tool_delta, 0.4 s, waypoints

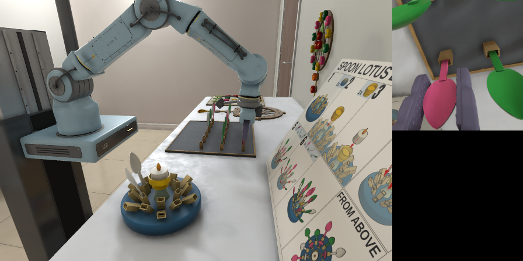R 150 249 673, -7 100 2, 22 0 98, 30. Camera 315, -1 33 94, 100 4 0

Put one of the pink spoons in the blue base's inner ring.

R505493464500499500499
